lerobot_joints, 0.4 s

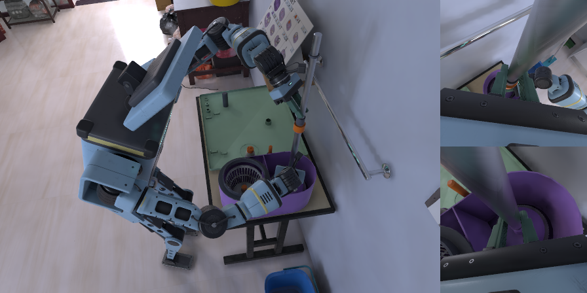R joints 84 7 -56 58 82 -64 -47, 626 54 907, 11 70 -70, 99 -16 -1, 24. L joints 144 27 -100 86 96 -58 32, 628 61 1240, 60 -37 -71, -51 -86 1, 20. Torso joints 443. Base. Camera 511 -683 1959, -15 62 -77, 99 14 -7
{"right_j1.pos": 83.7, "right_j2.pos": 7.4, "right_j3.pos": -55.8, "right_j4.pos": 58.4, "right_j5.pos": 81.8, "right_j6.pos": -64.1, "right_j7.pos": -46.9, "right_grip.pos": 22, "left_j1.pos": 143.7, "left_j2.pos": 27.3, "left_j3.pos": -99.7, "left_j4.pos": 85.6, "left_j5.pos": 95.6, "left_j6.pos": -57.7, "left_j7.pos": 32.0, "left_grip.pos": 19, "t1.pos": 443.1, "forward.pos": 0.0, "left.pos": 0.0, "turn_left.pos": 0.0}

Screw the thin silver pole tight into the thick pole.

{"right_j1.pos": 83.7, "right_j2.pos": 7.4, "right_j3.pos": -55.7, "right_j4.pos": 58.1, "right_j5.pos": 82.1, "right_j6.pos": -64.5, "right_j7.pos": -47.4, "right_grip.pos": 1, "left_j1.pos": 132.8, "left_j2.pos": 28.5, "left_j3.pos": -86.7, "left_j4.pos": 73.2, "left_j5.pos": 114.3, "left_j6.pos": -63.6, "left_j7.pos": -13.2, "left_grip.pos": 0, "t1.pos": 443.0, "forward.pos": -0.1, "left.pos": 0.0, "turn_left.pos": 0.0}
